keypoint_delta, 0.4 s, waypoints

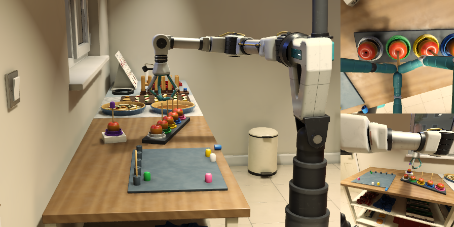R -45 430 2092, 0 100 0, 74 0 67, 3, tips 0 -8 166, 7 4 165, -7 5 166. Base. Camera 1379, 0 22 98, 100 1 0

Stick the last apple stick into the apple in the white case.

R479478331490499492511499510t500493502i506504502m494503502 B500500500
